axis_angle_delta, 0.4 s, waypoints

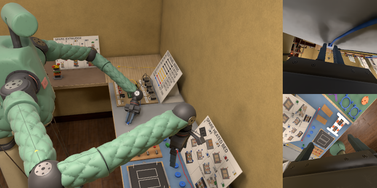R 729 -596 434, 0 0 -100, -65 -76 0, 110. L 628 130 18, -43 -70 -58, 85 -53 1, 22. Base. Camera 423 -1307 1246, 17 81 -56, 98 -19 2

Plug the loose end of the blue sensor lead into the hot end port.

right position: 0.0 0.1 0.0; rotation: -0.10 0.09 0.99 0.8
left position: -0.1 -0.2 -0.4; rotation: 0.59 -0.80 0.10 0.1; gripper: 0.0
base: 0.0 0.0 0.0
